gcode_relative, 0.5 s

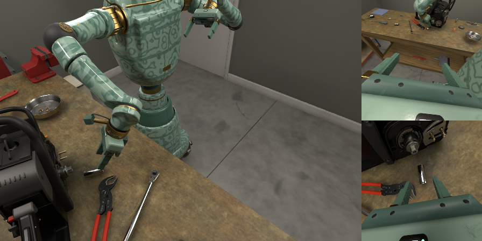R 414 -589 951, -29 -49 -82, -86 50 0, 55. L 343 9 1161, 18 -85 -50, -98 -11 -16, 110. Camera 922 -755 1537, -49 55 -68, 75 66 -2

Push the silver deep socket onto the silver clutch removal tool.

T1 G91 G1 X-4.1 Y-9.3 Z-24.4 A0.4 B-0.3 C0.0 S44.0
